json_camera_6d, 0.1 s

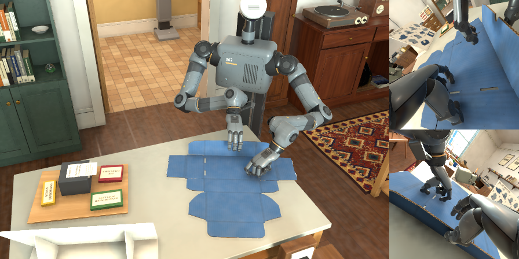R 184 70 1566, -2 90 43, -3 43 -90, 40, tips 17 19 123, 26 75 124, 6 75 125, -15 75 121. L 270 191 1509, -1 82 57, 89 -25 37, 27, tips 17 -16 107, 27 -76 108, 6 -44 75, -13 -40 67. Base. Camera 1829, 1 -81 -58
{"right": {"position": [0.184, 0.070, 1.566], "rotation": [0.999, 0.034, -0.014, -0.027, 0.426, -0.904], "gripper": 0.040, "thumb": [0.017, 0.019, 0.123], "index": [0.026, 0.075, 0.124], "middle": [0.006, 0.075, 0.125], "ring": [-0.015, 0.075, 0.121]}, "left": {"position": [0.270, 0.191, 1.509], "rotation": [-0.451, -0.511, 0.732, 0.893, -0.251, 0.375], "gripper": 0.027, "thumb": [0.017, -0.016, 0.107], "index": [0.027, -0.076, 0.108], "middle": [0.006, -0.044, 0.075], "ring": [-0.013, -0.040, 0.067]}, "base": [0.000, 0.000, 0.000]}

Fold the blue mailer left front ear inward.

{"right": {"position": [0.185, 0.083, 1.544], "rotation": [0.999, 0.031, -0.017, -0.027, 0.355, -0.935], "gripper": 0.039, "thumb": [0.017, 0.019, 0.123], "index": [0.026, 0.075, 0.124], "middle": [0.006, 0.075, 0.125], "ring": [-0.015, 0.075, 0.120]}, "left": {"position": [0.271, 0.199, 1.515], "rotation": [-0.451, -0.513, 0.730, 0.893, -0.257, 0.370], "gripper": 0.027, "thumb": [0.017, -0.017, 0.108], "index": [0.027, -0.075, 0.109], "middle": [0.006, -0.044, 0.075], "ring": [-0.013, -0.040, 0.067]}, "base": [0.000, 0.000, 0.000]}
